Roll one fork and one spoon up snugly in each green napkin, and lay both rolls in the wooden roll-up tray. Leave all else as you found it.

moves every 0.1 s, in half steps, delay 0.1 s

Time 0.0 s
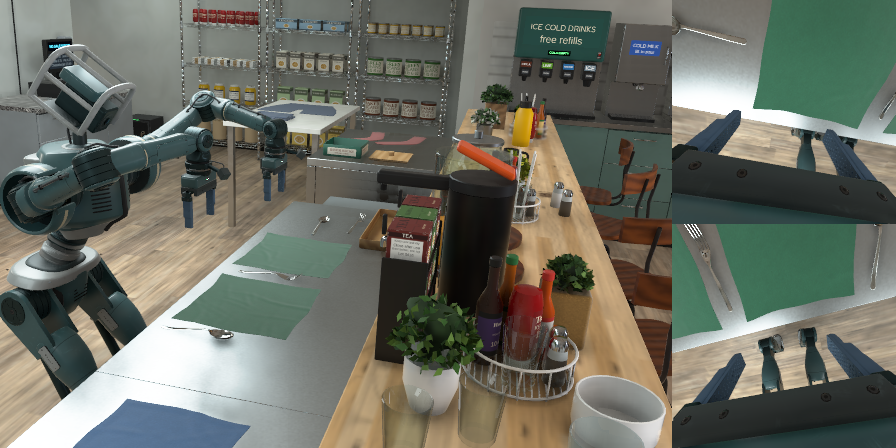C519 R416643653500600500473500404110e372593591 L457650747500600499472499404110e394587788

hold
B502497500
B506491499
B511483499
B516475499
B518471498
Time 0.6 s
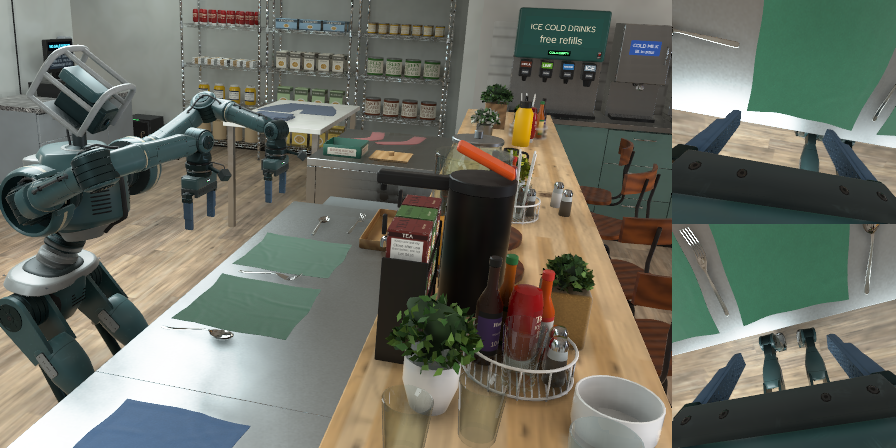C519 R418643646500600500473500404110e374593584 L459650739500600499472499404110e397587780

B518471498
B517474498
B513480499
B508488499
hold
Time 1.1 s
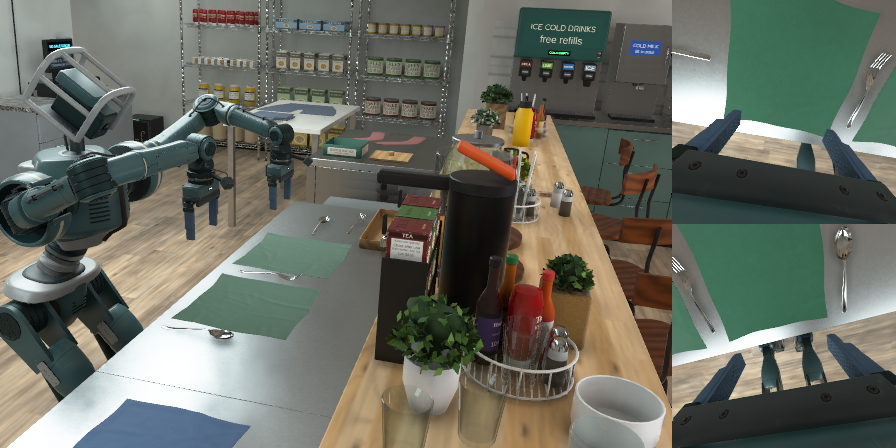C519 R422643631500600500472500404110e377593569 L464650724500600500472500404110e401587766

hold
hold
hold
hold
hold
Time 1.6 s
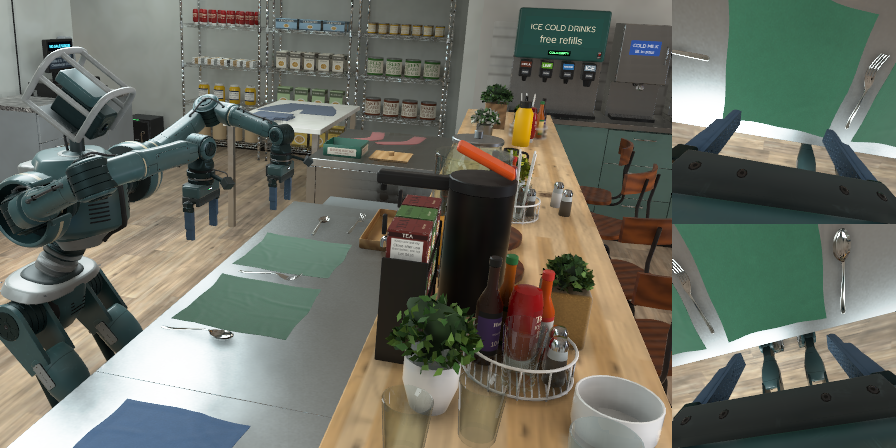C519 R422643631500600500472500404110e377593570 L464650724500600499472499404110e401587766

hold
R502518475500500500460
R504538447500500500460
R504556422500500500460
R506566410500500500460
R507572402500500500460
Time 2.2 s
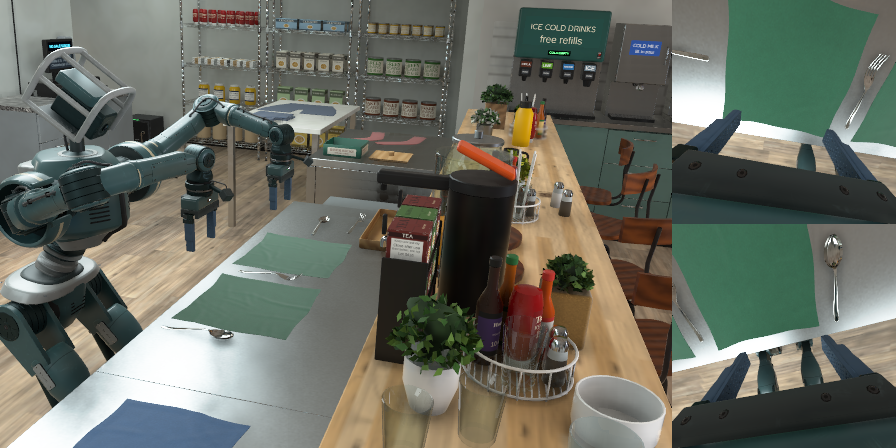C519 R422649621500600500472500404092e374598563 L464650724500600499472499404110e401587766

R507572402500500500460e461540447
R505570402500500500461e460536454
R504564410e466534463
R503552429
R503536451
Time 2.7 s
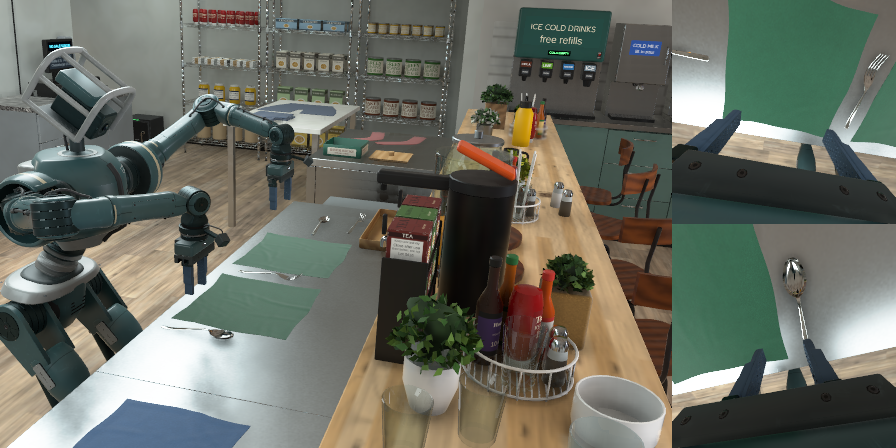C519 R424668596500600500472501404047e364609549 L464650724500600499472499404110e401586766

R503516477
hold
hold
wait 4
R500500502
hold
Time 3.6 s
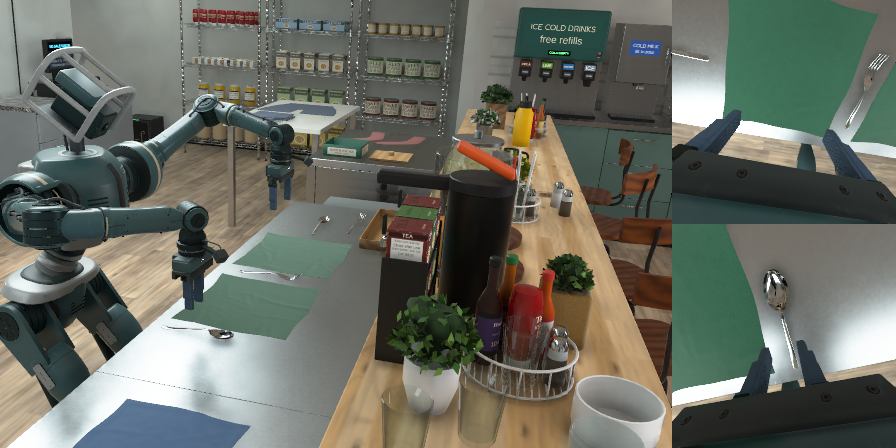C519 R425673589500600500472500404035e362612547 L464650724500600499472499404110e401586766

hold
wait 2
L501498506500498500500
L500496516500496498500
L500494526500492498500
L498494537500488498500
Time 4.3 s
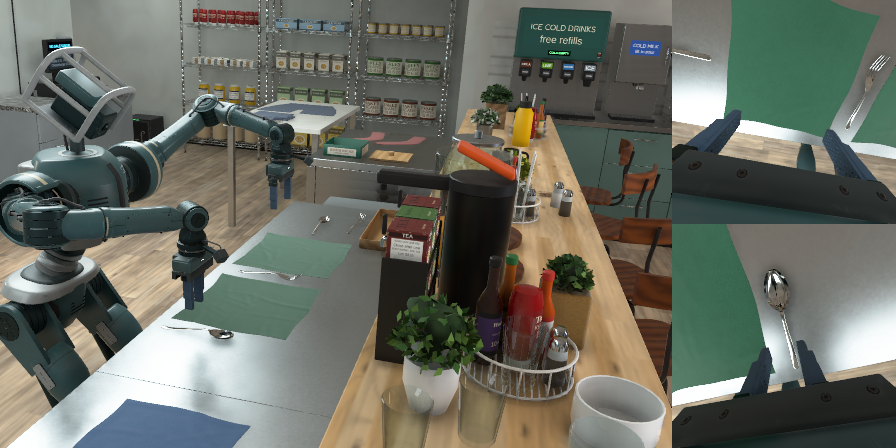C519 R425673589500600500472500404035e362612547 L464650727501600499474499404110e400587768

L497492545499486496500
L494492554499484496500e470506529
L493494560499480496500e466508532
L490498564497478496500e463514536
L486502569495476497500e462522540
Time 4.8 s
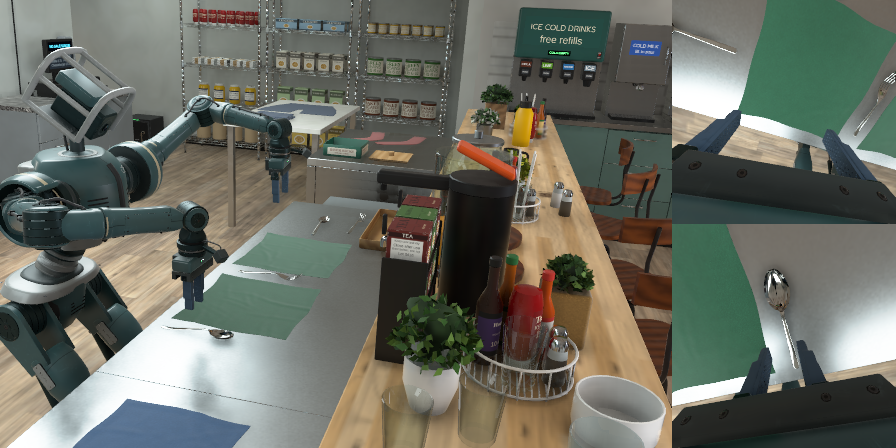C519 R425673590500600500472500404035e362612547 L463648738504600499487499401110e394589774

L484508569493476497500e460530543
L482516564493476497500e462538542
L477524558492476499500e462546542
L477530550490476502500e467552537
L480538538488478502500e473558533
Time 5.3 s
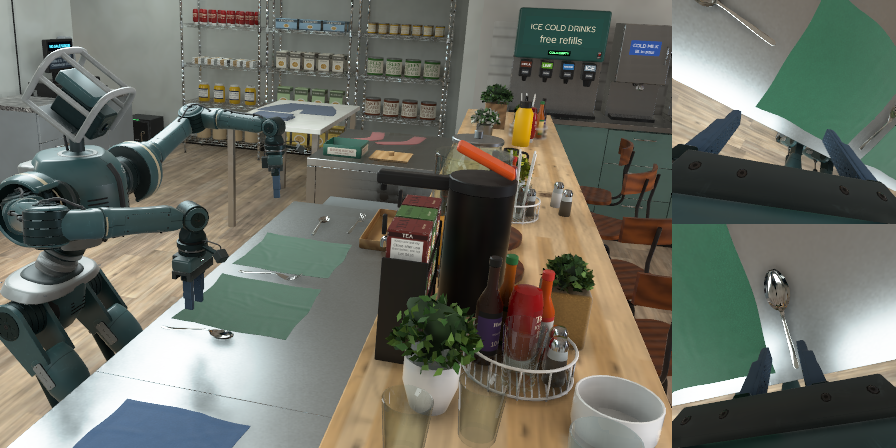C519 R425673590500600500472500404035e362612547 L458651756508599493509493401110e383598786

L482548525486482502500e478566530
L483552509486484504500e486574524
L489556492487486506500e495578517
L494558475485490506500e505580509
L498558460485496508500e516580500
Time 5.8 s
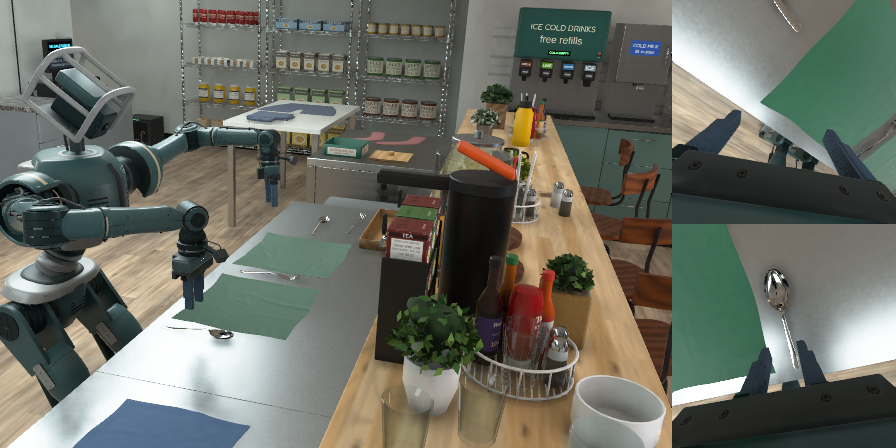C519 R425673590500600500472500404035e362612547 L454665760506598480527479406110e379621793

L503554443485500508500e529580491
L509548428489504508500e538572482
R500500500 L513538413491508505500e548566472
L515528403493510505500e555556465
L516520396494514503500e560546458
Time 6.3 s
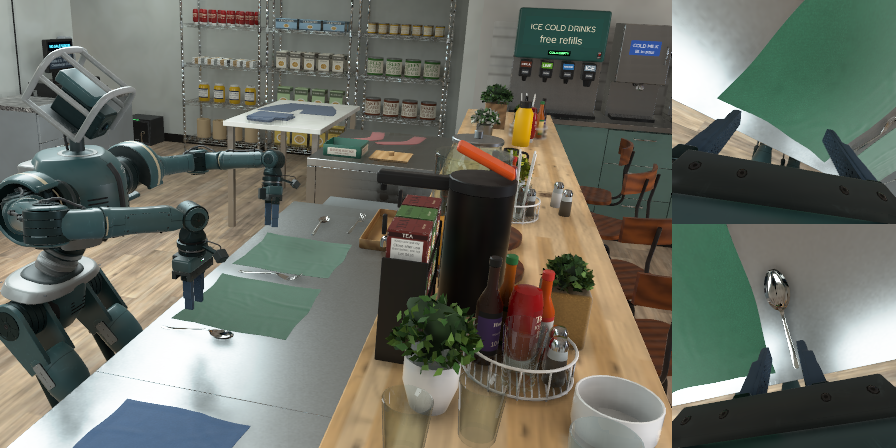C519 R425673590500600500472500404035e362612547 L455678742499595469526471408110e390640788

L515514390496520503500e567534449
L512510385499524504500e570524443
L509504387503524504500e569512439
L507496390506524501500e567504435
L504488396508524497500e565490433
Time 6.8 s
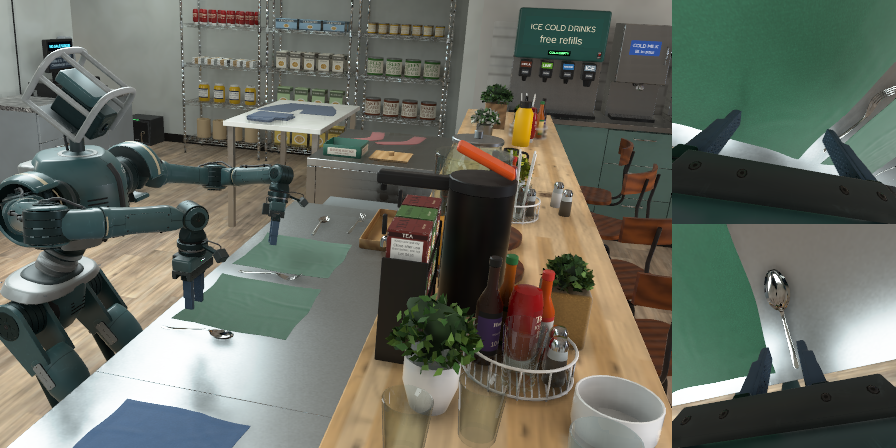C519 R425673590500600500472500404035e362612547 L459681712489595470509471405110e409645772

L502484407509524495500e557482437
L501480417513522494500e551476437
L501478427515520492500e545470438
L500478435515520490500e538466444
L500478445515518490500e532466446
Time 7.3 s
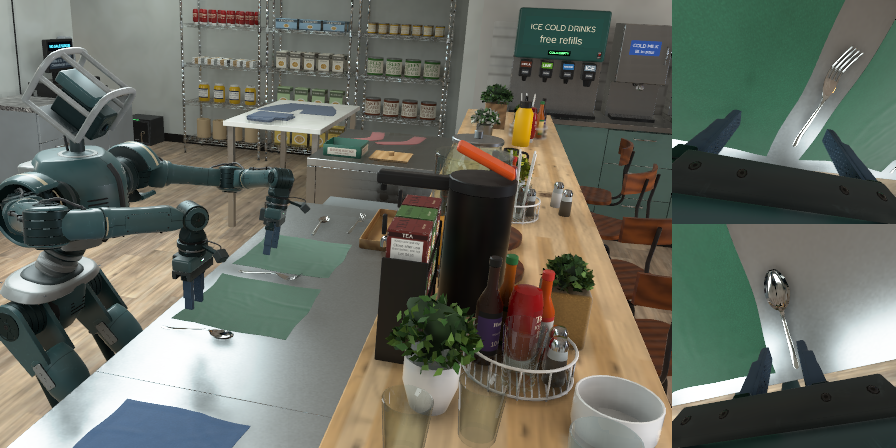C519 R425673590500600500472500404035e362612547 L459676691489598483489482402110e420640758

L499478456515514490500e525468454
L498480464513510490500e519472463
L500482472511508492500e513476470
L501486480509506493500e510476476
L501488484507506493500e506480485
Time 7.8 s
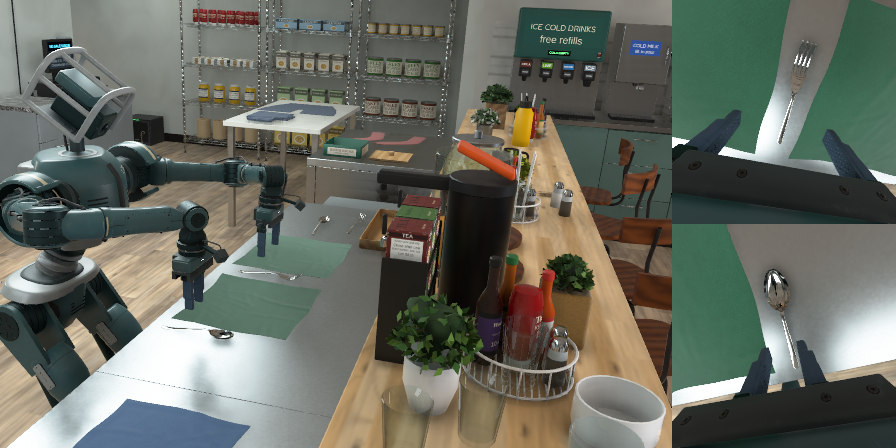C519 R425673590500600500472500404035e362612547 L459671679497600496476496403110e427632746

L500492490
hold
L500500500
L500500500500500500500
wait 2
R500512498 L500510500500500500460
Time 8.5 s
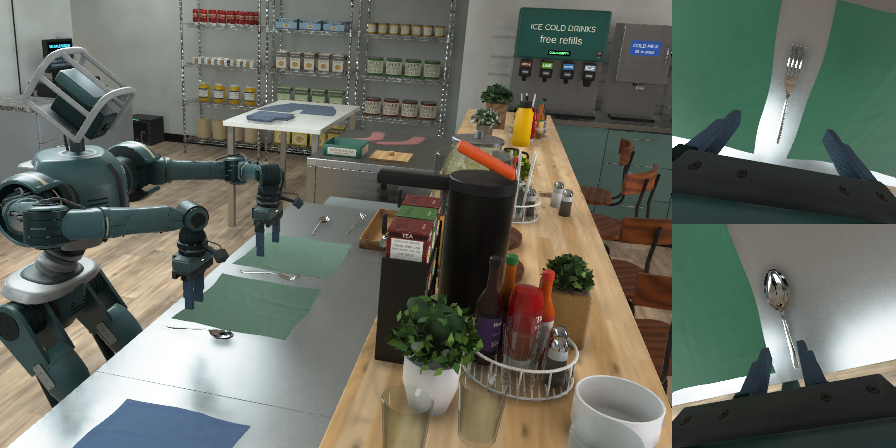C519 R425673590500600500472500404035e362612547 L459669677500600500473500404110e428629743

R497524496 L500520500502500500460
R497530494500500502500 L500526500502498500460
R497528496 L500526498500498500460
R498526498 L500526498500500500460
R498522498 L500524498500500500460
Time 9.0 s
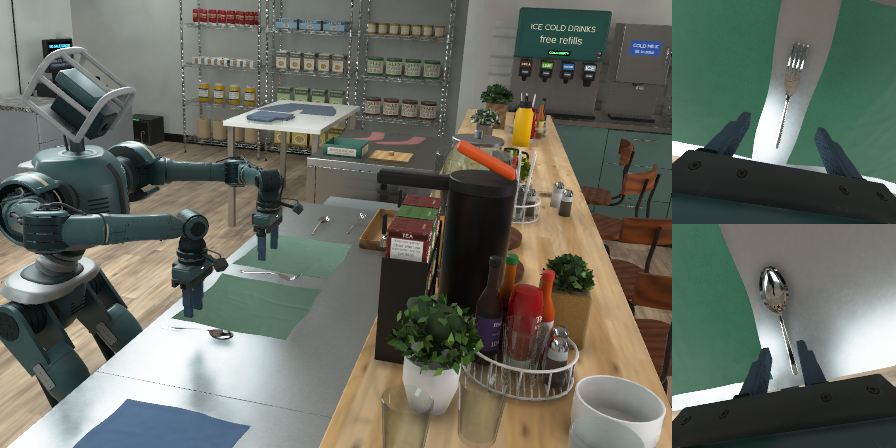C519 R424678589500600500472500404035e362614546 L459674676500600500474500403081e427632743

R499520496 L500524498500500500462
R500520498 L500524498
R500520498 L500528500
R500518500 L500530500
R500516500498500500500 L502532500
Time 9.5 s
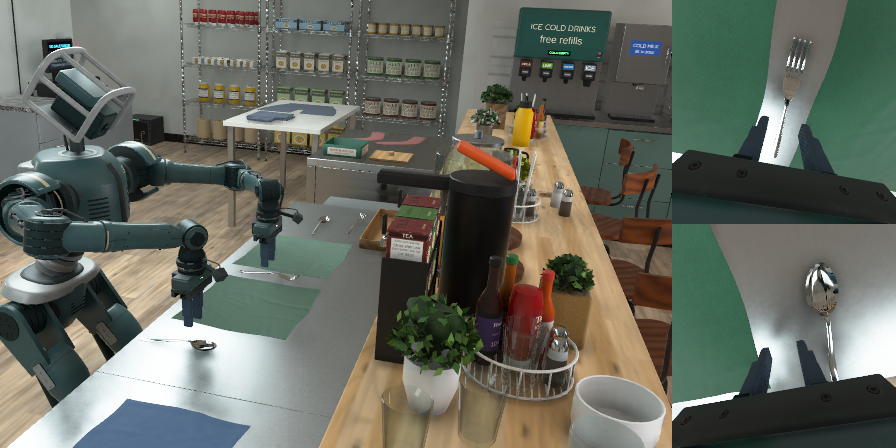C519 R424684588500600500472500404035e362617546 L459681676500600501474500403036e427635743

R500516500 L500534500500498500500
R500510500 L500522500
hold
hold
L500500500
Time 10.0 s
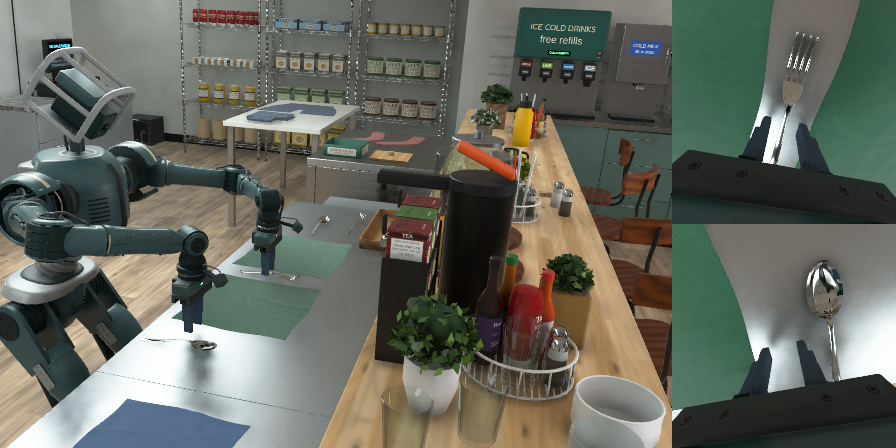C519 R424687588500600500472499404035e363618546 L459687676500600501475501403034e427638743

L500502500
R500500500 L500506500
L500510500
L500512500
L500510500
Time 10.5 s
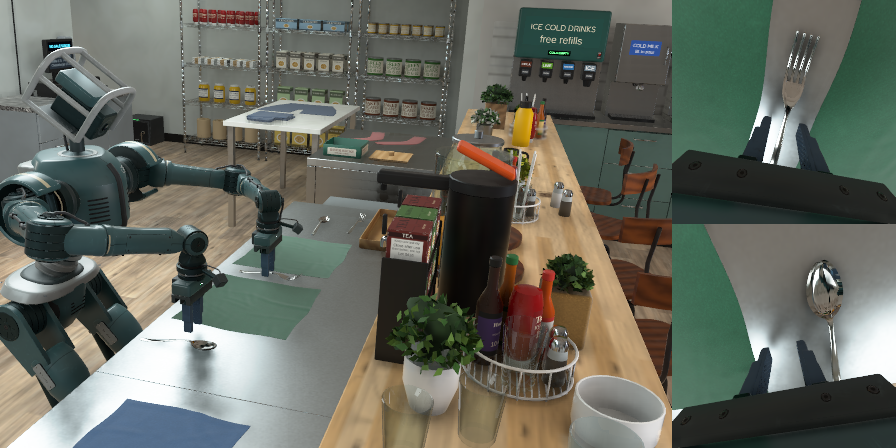C519 R424687588500600500472499404035e363618546 L459689676500600501475501403034e427638743

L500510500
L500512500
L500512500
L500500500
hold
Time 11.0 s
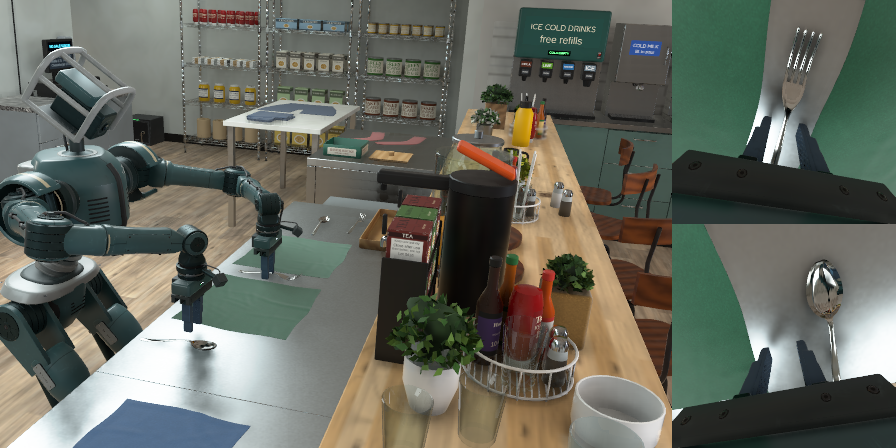C519 R424687588500600500472499404035e363618546 L459690676500600500475500403034e427639743

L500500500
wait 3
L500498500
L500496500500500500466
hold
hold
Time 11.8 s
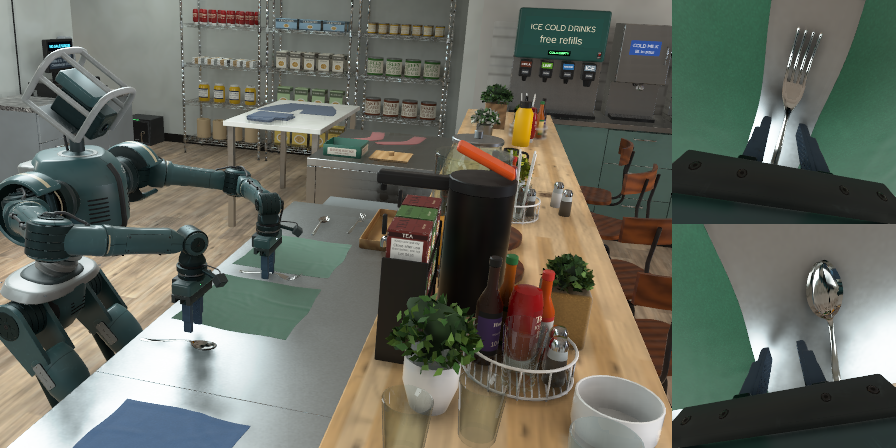C519 R424687588500600500472499404035e363618546 L459690676500600500475500403029e427639743

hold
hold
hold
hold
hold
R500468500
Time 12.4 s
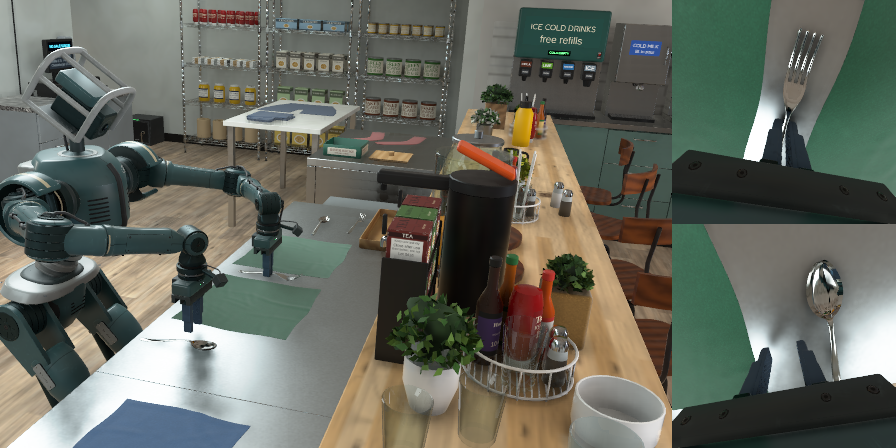C519 R424687588500600500472499404035e363618546 L459690676500600500475500403007e427639743

R500438500
R500430500
R498444500502500500500
R500466500
hold
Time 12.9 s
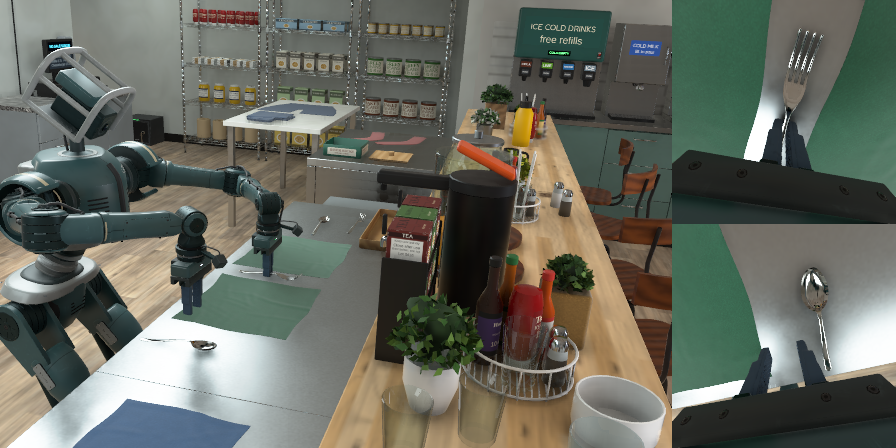C519 R424673588500600500472500404035e361613546 L459690676500600500475500403007e427639743

R500500500
hold
hold
hold
R500502498
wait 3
